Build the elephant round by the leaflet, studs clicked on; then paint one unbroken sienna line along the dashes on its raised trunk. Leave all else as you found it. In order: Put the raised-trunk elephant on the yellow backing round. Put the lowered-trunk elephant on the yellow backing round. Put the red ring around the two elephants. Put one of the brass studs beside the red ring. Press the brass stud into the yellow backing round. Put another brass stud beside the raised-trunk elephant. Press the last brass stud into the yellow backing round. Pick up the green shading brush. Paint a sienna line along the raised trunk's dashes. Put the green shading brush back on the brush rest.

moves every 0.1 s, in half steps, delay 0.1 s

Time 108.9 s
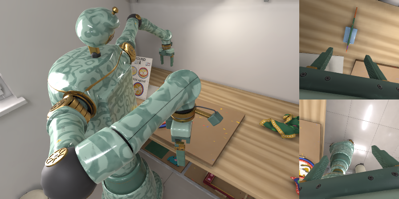C535 R510613346500600499474499404110e456565299 L512659590494600493575500434080e467565557

hold
hold
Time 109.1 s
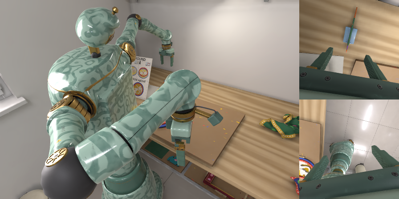C535 R510613346500600499474499404110e456565299 L512659590494600493575500434080e467565557

done
